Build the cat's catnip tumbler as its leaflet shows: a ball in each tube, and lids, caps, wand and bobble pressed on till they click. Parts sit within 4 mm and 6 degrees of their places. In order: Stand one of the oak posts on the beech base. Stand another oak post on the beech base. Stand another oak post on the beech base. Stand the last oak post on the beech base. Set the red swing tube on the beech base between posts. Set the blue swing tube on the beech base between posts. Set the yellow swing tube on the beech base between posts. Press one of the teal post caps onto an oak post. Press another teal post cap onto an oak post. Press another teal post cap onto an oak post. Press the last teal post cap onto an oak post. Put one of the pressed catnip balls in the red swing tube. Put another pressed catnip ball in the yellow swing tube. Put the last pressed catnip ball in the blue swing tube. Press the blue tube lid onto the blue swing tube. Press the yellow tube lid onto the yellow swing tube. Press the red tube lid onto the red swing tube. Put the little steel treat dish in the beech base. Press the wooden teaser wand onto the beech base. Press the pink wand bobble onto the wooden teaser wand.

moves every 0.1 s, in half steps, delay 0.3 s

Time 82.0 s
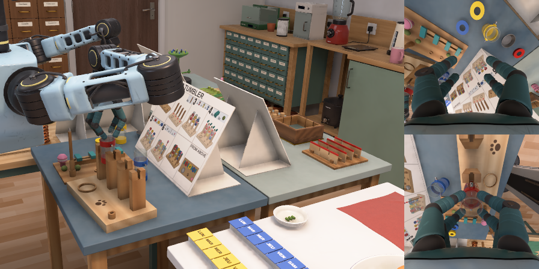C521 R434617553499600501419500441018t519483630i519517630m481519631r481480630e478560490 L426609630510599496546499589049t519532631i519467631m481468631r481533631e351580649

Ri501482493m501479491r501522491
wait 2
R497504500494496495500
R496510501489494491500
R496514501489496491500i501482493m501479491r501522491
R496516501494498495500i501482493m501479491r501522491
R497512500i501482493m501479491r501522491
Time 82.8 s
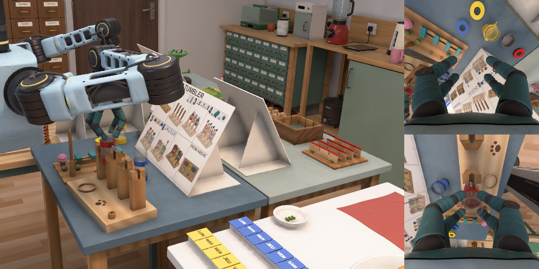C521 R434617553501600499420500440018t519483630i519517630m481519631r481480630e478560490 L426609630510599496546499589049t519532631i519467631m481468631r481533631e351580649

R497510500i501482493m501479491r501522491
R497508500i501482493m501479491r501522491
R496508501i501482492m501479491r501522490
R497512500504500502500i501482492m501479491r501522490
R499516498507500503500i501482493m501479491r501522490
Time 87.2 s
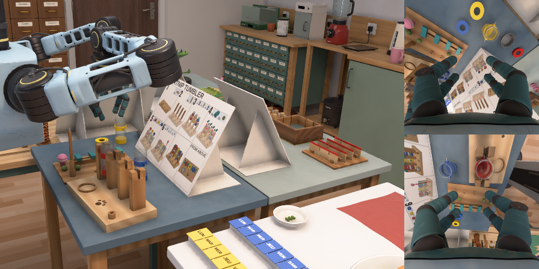C521 R432606567500600501421500439045t518469631i519530631m481531631r481470631e475553504 L426606630510599496546499589049t519532631i519467631m481468631r481533631e351577649

R499450498e500454500 L499450498e502452499
R499452498e500456500 L499452498e502454499
R499454498e500456500 L498454497e502456499
R499454498e500456500 L498454497e502456499
R499458498e503458500 L498456497e502458499
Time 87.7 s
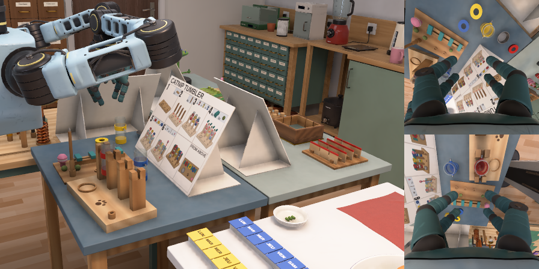C521 R432595567500600501421500439045t518469631i519530631m481531631r481470631e475542504 L426595630510599496546499589049t519532631i519467631m481468631r481533631e351566649

R499452498e503454500 L499452498e502452499
R498446497e500448500 L499446498e502446499
R498448497e500450500 L499448498e502448499
R498450497e500452500 L499448498e502450499
R499452498e500452500 L498450497e502452499
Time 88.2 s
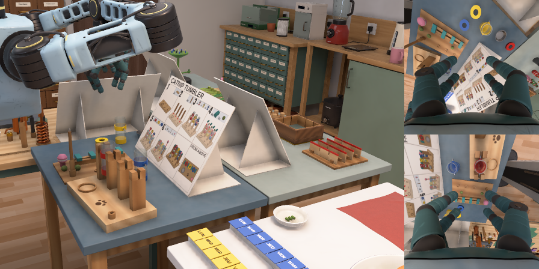C521 R432585567500600501421500439045t518469631i519530631m481531631r481470631e475532504 L426585630510599496546499589049t519532631i519467631m481468631r481533631e351557649

R499454498e500454500 L499454498e502454499
R499464498e503458500 L499464498e500460500
R499478498e503472500 L499478498e500472500
hold
hold
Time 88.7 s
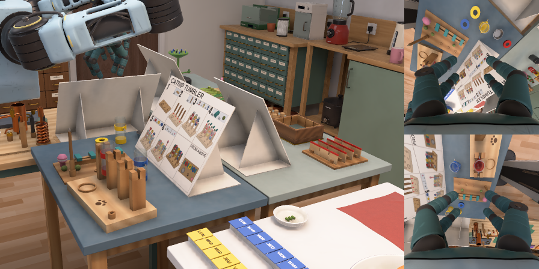C521 R432575567500600501421500439045t518469631i519530631m481531631r481470631e475522503 L426575630510599496546499589049t519532631i519467631m481468631r481533631e351546649

hold
hold
hold
hold
B501501493
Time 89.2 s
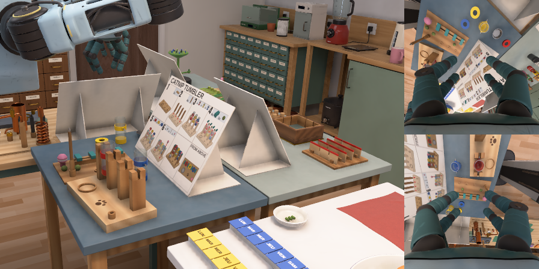C521 R432572567500600501421500439045t518469631i519530631m481531631r481470631e475518504 L426572630510599496546499589049t519532631i519467631m481468631r481533631e351543649

B502504481
B504507467
B506510454
B507512442
B508513434
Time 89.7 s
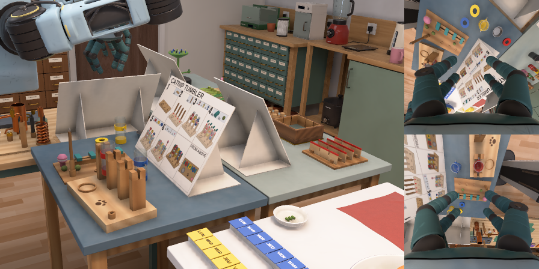C521 R433571566500600501419500441045t518469631i519530631m481531631r481470631e475518501 L429572629510599495548499588049t519532631i519467631m481468631r481533631e354543650

B509514429
B509515427
B509515428
B508513433
B507512440
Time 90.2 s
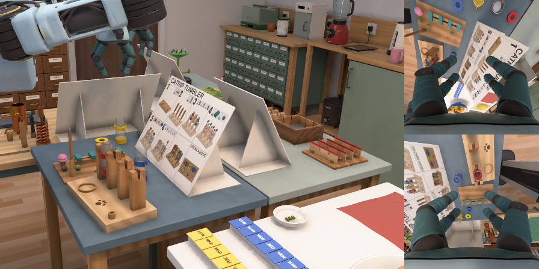C521 R440572557500600501408500460045t518469631i519530631m481531631r481470631e466518484 L449572619509599493566499575049t519532631i519467631m481468631r481533631e380543656

B506510450
B505508462
B503505476
B501502490
hold
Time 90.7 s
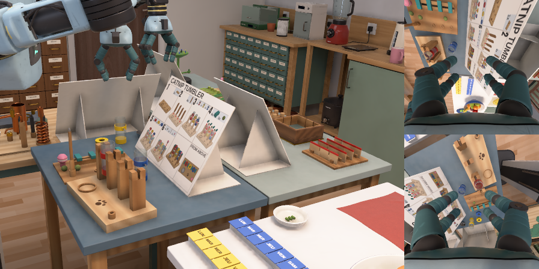C521 R444572545500600501401500483045t518469631i519530631m481531631r481470631e452518468 L468572603507599491582499557049t519532631i519467631m481468631r481533631e410542655

hold
B500500500
hold
hold
hold
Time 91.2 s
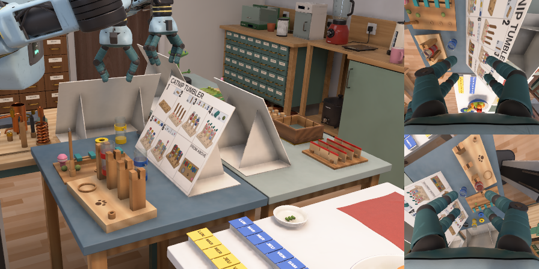C521 R444571542500600501401500488045t518469631i519530631m481531631r481470631e449518466 L471572600506599491584499554049t519532631i519467631m481468631r481533631e415542654

hold
hold
R509502474 L490524485t500498500i500503500m500503500r500497500
R521506446 L482554471501498502500t500493498i500511498m500511498r500490498
R533512415 L473586455504498502500t500497499i500505499m500505499r500495499
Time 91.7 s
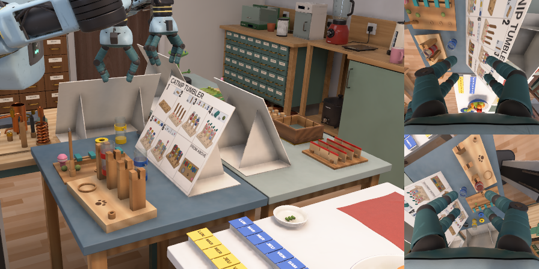C521 R444572542500600501401500488045t518469631i519530631m481531631r481470631e449518466 L471572600506599491585499553049t519532631i519467631m481468631r481533631e416543654

R543514394 L468602444505498504500t499500500i500500499m500499500r500500501
R548516383e444530400 L464614438505498504500t500502501i500496501m500496501r500503501
R550516380e436528406 L461618434505496504500r500503501
R548516381 L460618435505496504500
R548516381 L461618437505496504500
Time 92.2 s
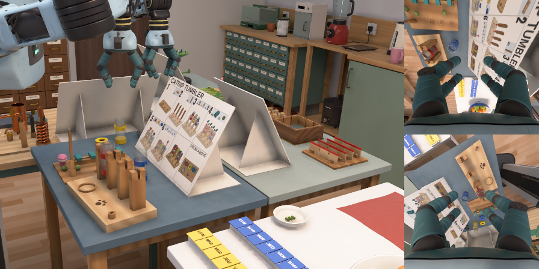C521 R448573534500600501401500488045t518469631i519530631m481531631r481470631e445522454 L469581595506600492584499554038t519528630i519474630m481474630r481527630e416547653

R550516380 L462618439505496504500
R550516380 L463618440505496504500
R550516380 L465614446505498504500
R549516382 L469604453502498503500
R545516390 L476582466501498502500
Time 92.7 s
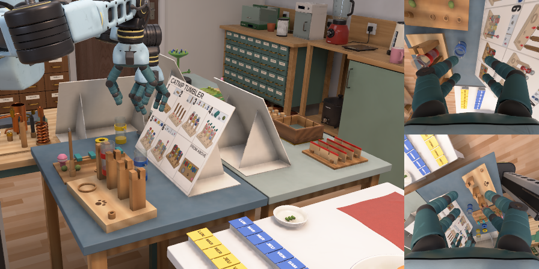C521 R459576509500600502401500488045t518469631i519530631m481531631r481470631e430529436 L461606582503600497583500556044t519530631i519470631m481470631r481530631e419558647

R541512402 L485560479
R532510424 L490536490
R524506447
R513502469
hold
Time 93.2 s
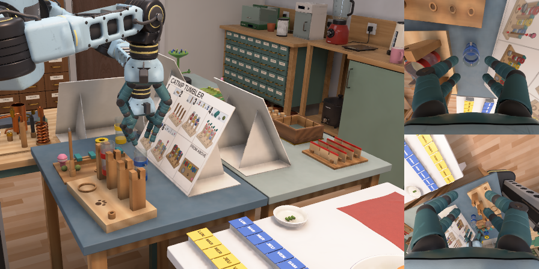C521 R469580485500600502401500488045t518469631i519530631m481531631r481470631e418534427 L456627572500600500581500558044t519530631i519470631m481470631r481530631e420567639

hold
hold
hold
hold
hold
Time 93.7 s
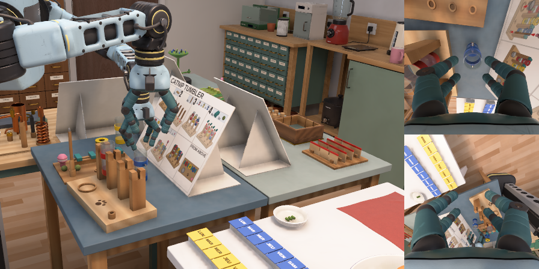C521 R474581476500600501401500488045t518469631i519530631m481531631r481470631e416535426 L455631571500600500581500558044t519530631i519470631m481470631r481530631e420568639

R498498504
R496498505
hold
hold
hold
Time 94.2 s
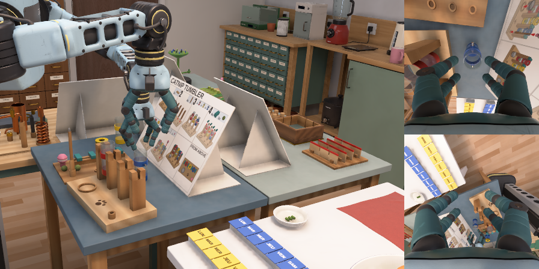C521 R474581476500600501401500488045t518469631i519530631m481531631r481470631e416535426 L455631571500600500581500558044t519530631i519470631m481470631r481530631e420568639

hold
hold
hold
L498522504500498500500
L497544507500496500500
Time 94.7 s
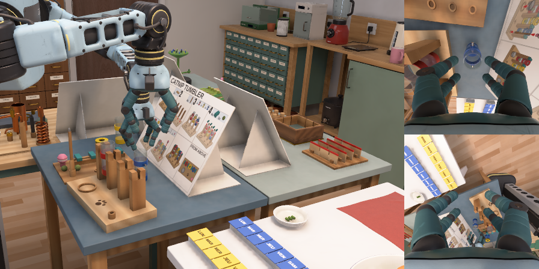C521 R474581476500600501401500488045t518469631i519530631m481531631r481470631e416535426 L455631571500600500581500558044t519530631i519470631m481470631r481530631e420568639

L497552507
L499546506
L500530503
L498514501
hold
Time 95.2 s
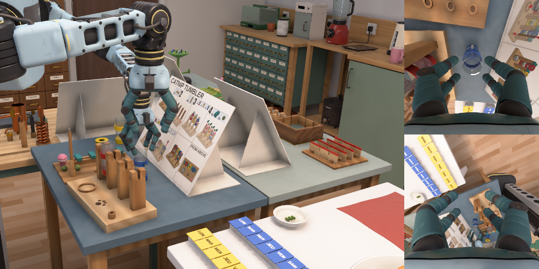C521 R474581476500600501401500488045t518469631i519530631m481531631r481470631e416535426 L455636572500600500580500559044t519530631i519470631m481470631r481530631e419570638

Lt500494500i500507500m500506500r500494500
Lt500488500i500513500m500512500r500488500
Lt500488500m500512500r500488500
Lt500498499i500503499m500503499r500497499
Lt500494498i500510497m500509497r500491497
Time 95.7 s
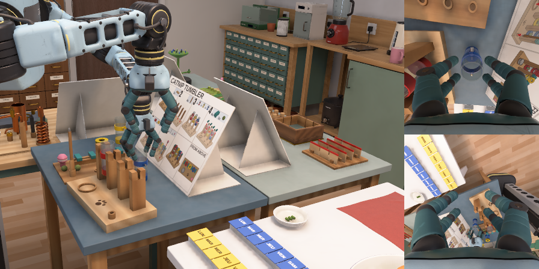C521 R474581476500600501401500488045t518469631i519530631m481531631r481470631e416535426 L455640572500600500580500560042t519529631i519471631m481471631r481529631e418572638

Lt500490496i500517493m500516494r500484494
Lt500487496i500520493m500520493r500480493
hold
L498494501i500518493
L500468500t499491497i500514495m500514495r500486495
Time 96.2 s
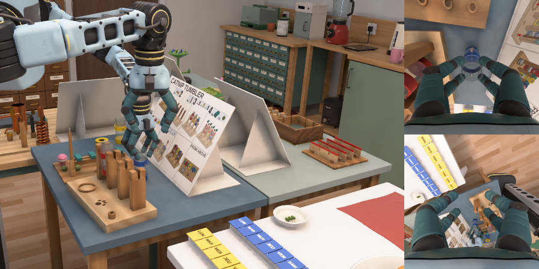C521 R474581476500600501401500488045t518469631i519530631m481531631r481470631e416535426 L455640572500600500580500560022t519519630i519481631m481481630r481519630e418572638

L503434493t499492497m500513495
L511404478
L523386460t499491497i500515495m500514495r500485495
R498498501 L531382437t499489496i500517493m500517493r500483493
L534388420t499488496i500519492m500519492r500480492
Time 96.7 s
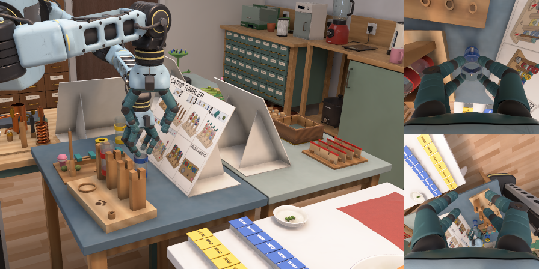C521 R474581476500600501401500488045t518469631i519530631m481531631r481470631e416535426 L455638572500600500580500560021t519518630i519482630m481482630r481519630e419570638

L531398402t499487495i500521491m500520491r500479491
L523406393m500520492
L508418382
L490430378
L470450374
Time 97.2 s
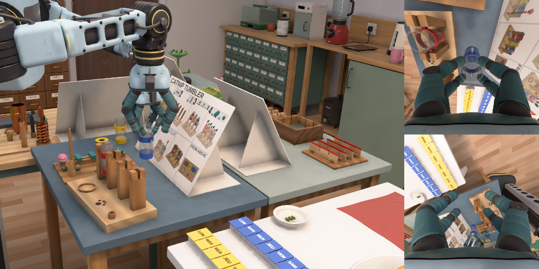C521 R474581476500600501401500488045t518469631i519530631m481531631r481470631e416535426 L462613558500600500580500560020t519518630i519482630m481482630r481518630e428563627

L455470377
L452502400
L458534427
L472564461
L486580483
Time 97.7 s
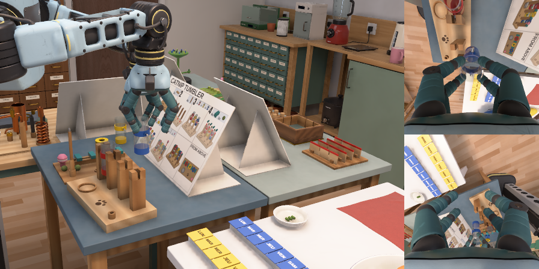C521 R474581476500600501401500488045t518469631i519530631m481531631r481470631e416535426 L460600533499600501580500560020t519518630i519482630m481482630r481518630e435556604

L493576497
L497562502
L497538502
hold
hold
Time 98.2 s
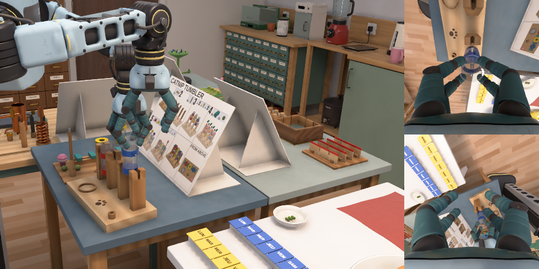C521 R474581476500600501401500488045t518469631i519530631m481531631r481470631e416535426 L455610523500600501580500560020t519518630i519482630m481482630r481518630e433560596

hold
hold
hold
hold
hold
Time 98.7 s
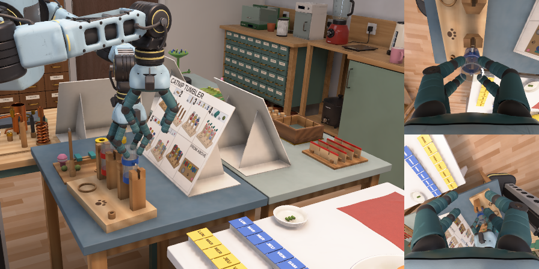C521 R474581476500600501401500488045t518469631i519530631m481531631r481470631e416535426 L455617523500600500580500560020t519518630i519482630m481482630r481518630e432562596

hold
hold
hold
hold
hold
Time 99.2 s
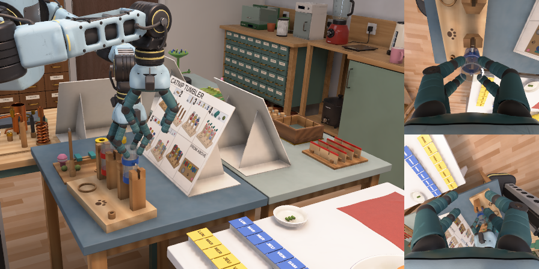C521 R474581476500600501401500488045t518469631i519530631m481531631r481470631e416535426 L455617523500600500580500560020t519518630i519482630m481482630r481518630e432562596

hold
hold
L500506503507498503500
L501512504511496505500
L499516506
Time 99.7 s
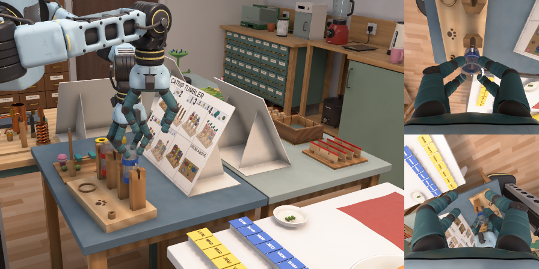C521 R474581476500600501401500488045t518469631i519530631m481531631r481470631e416535426 L455617523500600500580500560020t519518630i519482630m481482630r481518630e432562596

L498514504
L498512501
L500508500
L499508498
L499508498
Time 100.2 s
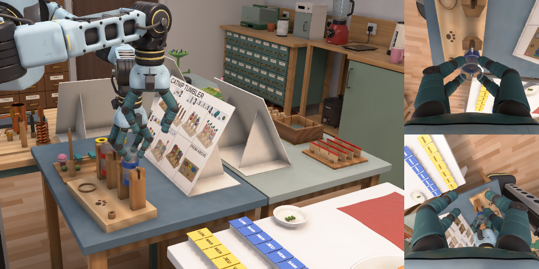C521 R474581476500600501401500488045t518469631i519530631m481531631r481470631e416535426 L455619523498600505579499561020t519518630i519482630m481482630r481518630e431563594

L497512500498500497500
L495516503494500495500
L495526506491500494500
L493530507490500492500
L495524506t500488496
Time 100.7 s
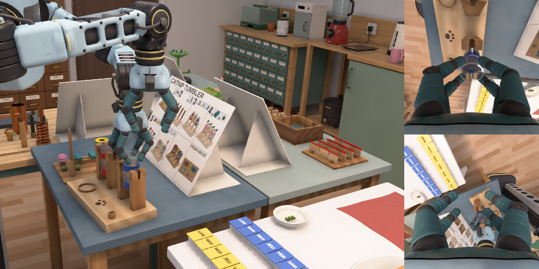C521 R474581476500600501401500488045t518469631i519530631m481531631r481470631e416535426 L455621523498600505579499561020t519518630i519482630m481482630r481518630e431563593

L495514503495500496500
hold
hold
hold
hold
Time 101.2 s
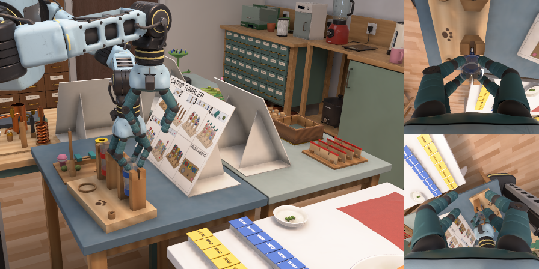C521 R474581476500600501401500488045t518469631i519530631m481531631r481470631e416535426 L455626524502600499579499561020t519518630i519482630m481482630r481518630e430566597

hold
Lt499494498i500510496m500510496r500489496
Lt500501500i500500501m500501500r500501500
Lt500502500i500498500m500498500r500502500
Lt500504500i500496500m500496500r500504500
